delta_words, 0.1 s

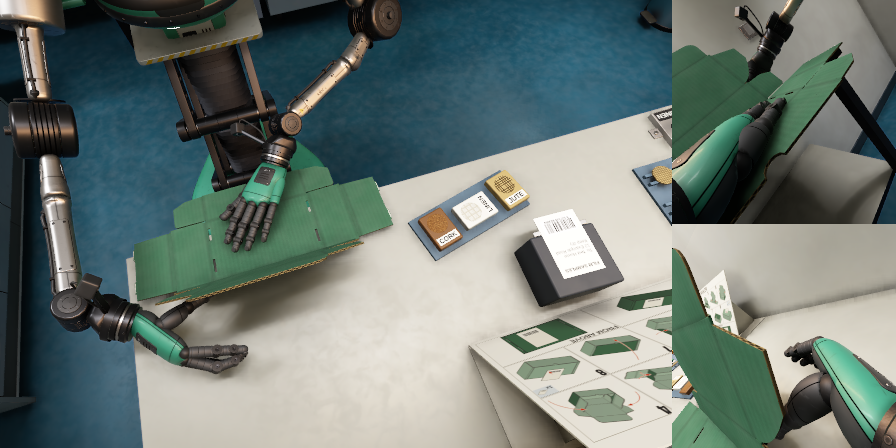R -196 648 114, 80 41 44, 49 -1 -87, 96, tips 13 -11 123, 21 106 124, 4 106 125, -13 107 122, -28 104 102. L -191 772 339, -13 86 -49, 29 51 81, 31, tips 57 -103 75, 27 -144 96, 5 -154 101, -17 -146 97, -40 -123 85. Base. Camera 1565, -2 92 40, 100 2 0

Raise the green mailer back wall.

R right 2 down 3 away 12 tipnear 3 ccw 3 tipleft 6t508493498 L down 12 away 5 tipaway 6 close 17t498500501i501504504m501508508r500507507l500503503 B500500500
